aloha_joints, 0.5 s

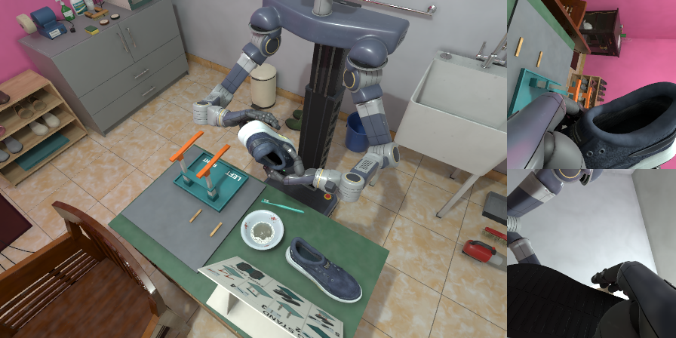R joints 19 53 -45 79 126 -70 -110, 479 81 393, 24 91 -34, -67 41 62, 96, tips 15 -12 123, 21 104 125, 4 107 125, -12 107 122, -28 104 102. L joints 59 47 -55 84 121 -76 66, 499 147 375, -22 -90 38, -69 42 59, 66, tips 12 -11 124, 21 -91 128, 4 -92 126, -12 -95 122, -28 -97 106. Torso joints 681. Base. Camera 954 458 1039, -45 -40 -80, -62 78 -5
[1.022, 0.815, -0.962, 1.464, 2.119, -1.334, 1.146, 0.68, 0.012, -0.011, 0.124, 0.021, -0.091, 0.128, 0.004, -0.092, 0.126, -0.012, -0.095, 0.122, -0.028, -0.097, 0.106, 0.337, 0.928, -0.784, 1.376, 2.194, -1.230, -1.913, 1.00, 0.015, -0.012, 0.123, 0.021, 0.104, 0.125, 0.004, 0.107, 0.125, -0.012, 0.107, 0.122, -0.028, 0.104, 0.102, 0.681, 0.000, 0.000, 0.000]

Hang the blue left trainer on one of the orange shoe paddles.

[1.022, 0.810, -0.961, 1.464, 2.122, -1.332, 1.147, 0.53, 0.015, -0.045, 0.117, 0.020, -0.081, 0.129, 0.005, -0.076, 0.124, -0.011, -0.087, 0.123, -0.029, -0.097, 0.107, 0.308, 0.927, -0.783, 1.356, 2.186, -1.216, -1.930, 0.91, 0.015, -0.005, 0.124, 0.021, 0.104, 0.124, 0.004, 0.095, 0.126, -0.012, 0.099, 0.122, -0.027, 0.097, 0.106, 0.681, 0.000, 0.000, 0.000]
